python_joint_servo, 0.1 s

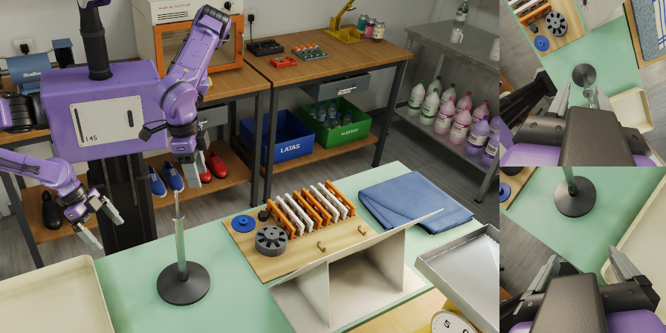R joints 125 46 45 140 50 41 -136, 391 -61 130, 35 44 -83, 78 -63 -1, 94. L joints 156 13 32 87 -5 -96 124, 518 169 372, 9 16 -98, 89 -46 1, 46. Torso joints 824. Base. Camera 1311 -13 1006, -74 29 -60, 34 94 3
right.servo_j([2.176, 0.805, 0.789, 2.446, 0.876, 0.715, -2.372])
right.gripper.move(0.094)
left.servo_j([2.730, 0.229, 0.562, 1.523, -0.094, -1.672, 2.172])
left.gripper.move(0.046)
torso.move(0.824)
base.move(0.000, 0.000, 0.000)

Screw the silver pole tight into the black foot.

right.servo_j([2.176, 0.803, 0.791, 2.446, 0.878, 0.716, -2.371])
left.servo_j([2.693, 0.107, 0.476, 1.431, 0.158, -1.641, 2.552])
